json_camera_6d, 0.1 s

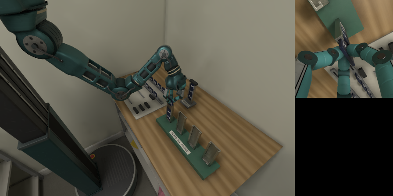R 125 9 715, -4 75 66, -87 -35 35, 2, tips 0 -7 152, 11 7 153, -6 4 152. Base. Camera 1551, -5 -72 -69
{"arm": {"position": [0.125, 0.009, 0.715], "rotation": [-0.493, 0.560, -0.666, -0.869, -0.350, 0.349], "gripper": 0.002, "thumb": [0.000, -0.007, 0.152], "index": [0.011, 0.007, 0.153], "middle": [-0.006, 0.004, 0.152]}, "base": [0.000, 0.000, 0.000]}

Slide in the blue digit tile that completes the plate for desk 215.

{"arm": {"position": [0.125, 0.010, 0.715], "rotation": [-0.493, 0.560, -0.666, -0.869, -0.349, 0.350], "gripper": 0.000, "thumb": [0.000, -0.003, 0.149], "index": [0.001, 0.001, 0.146], "middle": [0.001, -0.001, 0.146]}, "base": [0.000, 0.000, 0.000]}
